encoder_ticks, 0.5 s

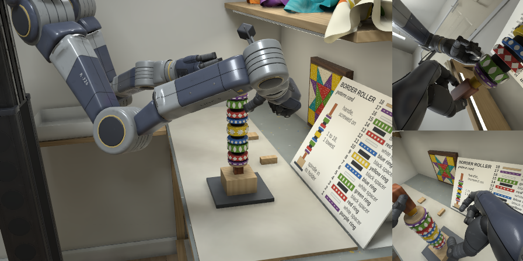R joints 45 50 -23 65 75 -99 -11, 538 -280 271, -24 67 -70, 94 34 0, 38, tips 15 10 114, 15 83 115, 6 43 74, -10 40 66, -22 39 59. L joints -27 22 -35 92 -60 -29 -30, 493 -189 344, 98 1 19, -1 100 0, 12, tips 15 -27 124, 16 -64 126, 7 -45 63, -10 -43 56, -22 -42 51. Torso joints 648. Base. Camera 290 -1111 544, 10 93 -35, 99 -13 -5
2555,2612,1791,2791,2900,926,1927,38,15,10,114,15,83,115,6,43,74,-10,40,66,-22,39,59,1736,2293,1650,3091,1360,1722,1702,12,15,-27,124,16,-64,126,7,-45,63,-10,-43,56,-22,-42,51,648,0,0,2048

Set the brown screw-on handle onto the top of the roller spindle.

2555,2612,1791,2791,2900,926,1928,38,15,11,114,15,83,115,6,43,74,-10,40,66,-21,38,59,1736,2292,1650,3091,1361,1721,1700,27,15,-17,125,15,-76,125,7,-43,68,-10,-40,60,-22,-41,54,647,0,0,2048
